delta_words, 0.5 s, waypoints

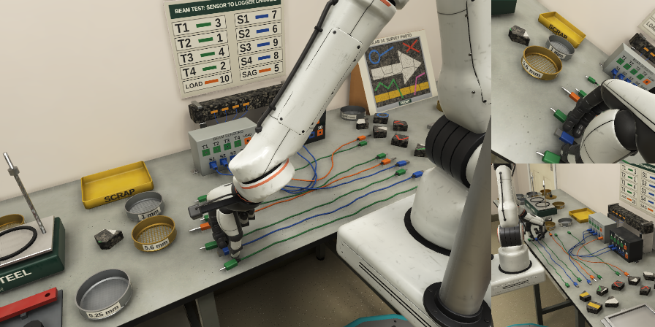R -80 517 558, -3 100 -1, -43 0 90, 19, tips 20 46 177, 34 86 178, 9 87 178, -14 57 94, -30 55 84. Base. Camera 539, -4 49 87, 100 9 0

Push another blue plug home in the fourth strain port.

R down 2 tipaway 0 close 19t501507500i500492500m500495501r500500500l501500499 B500500500
